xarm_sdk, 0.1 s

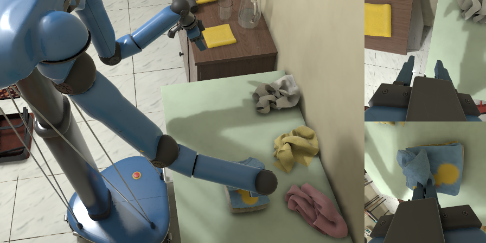R 559 -299 926, -1 47 -88, 1 -88 -47, 9. L 482 326 1031, 37 8 -93, 0 -100 -8, 49. Base. Camera 297 -898 2172, 4 58 -81, 99 -13 -5
right.set_servo_cartesian([558.7, -298.5, 925.9, -152.0, 0.2, 0.5])
right.set_gripper_position(82)
left.set_servo_cartesian([481.7, 325.5, 1030.6, -174.8, -21.6, -1.7])
left.set_gripper_position(440)
base.move(0.0, 0.0, 0.0)

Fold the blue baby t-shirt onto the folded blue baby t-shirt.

right.set_servo_cartesian([559.0, -310.9, 908.2, -150.5, 0.2, 0.5])
right.set_gripper_position(55)
left.set_servo_cartesian([481.8, 325.5, 1030.5, -174.7, -21.6, -1.7])
base.move(0.1, 0.2, 0.0)
